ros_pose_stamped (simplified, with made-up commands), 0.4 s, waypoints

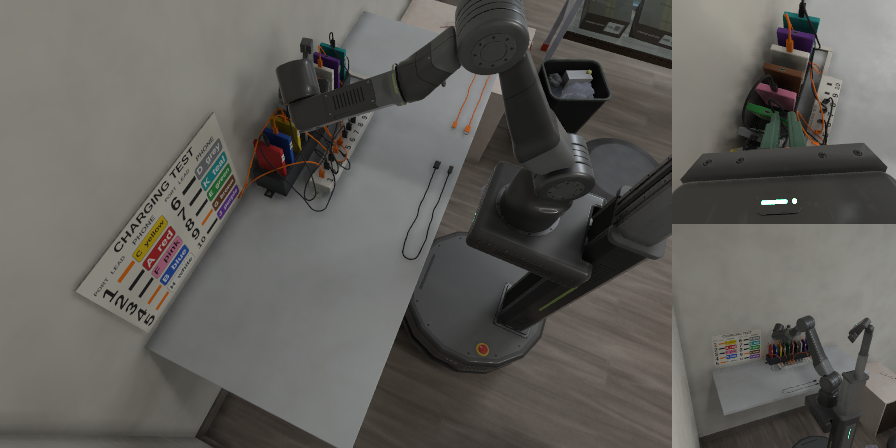R 672 48 204, 24 -55 -80, -92 -39 0, 11. Base. Camera 276 705 991, 20 -41 -89, -90 -44 0
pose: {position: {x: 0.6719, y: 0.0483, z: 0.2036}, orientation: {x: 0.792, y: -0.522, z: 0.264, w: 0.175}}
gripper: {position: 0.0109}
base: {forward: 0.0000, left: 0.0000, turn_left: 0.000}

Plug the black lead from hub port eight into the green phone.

pose: {position: {x: 0.6980, y: 0.0484, z: 0.2016}, orientation: {x: 0.791, y: -0.521, z: 0.268, w: 0.177}}
gripper: {position: 0.0000}
base: {forward: 0.0000, left: -0.0002, turn_left: 0.000}
